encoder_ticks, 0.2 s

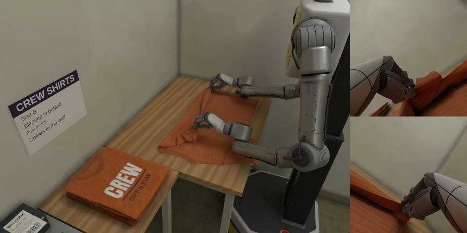R joints -17 -4 0 94 -27 6 24, 524 -297 47, 72 -4 -70, 69 -4 72, 0, tips 17 41 135, 26 55 136, 7 52 136, -11 51 132. L joints -15 28 -36 94 -111 -37 132, 468 177 76, 80 -5 -60, -60 3 -80, 0, tips 17 -40 135, 26 -54 136, 7 -54 137, -11 -52 132. Torso joints 856. Base. Camera 172 1205 854, 31 -76 -56, -93 -37 0
1851,2003,2052,3116,1740,2118,2316,0,17,41,135,26,55,136,7,52,136,-11,51,132,1882,2364,1638,3121,785,1625,3551,0,17,-40,135,26,-54,136,7,-54,137,-11,-52,132,856,0,0,2048

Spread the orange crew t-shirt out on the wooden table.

1865,2010,2038,3123,1892,2102,2170,0,23,86,110,18,29,123,6,39,128,-11,51,132,1897,2358,1637,3103,783,1625,3558,0,23,-86,110,17,-28,122,5,-38,127,-11,-52,132,856,0,0,2048
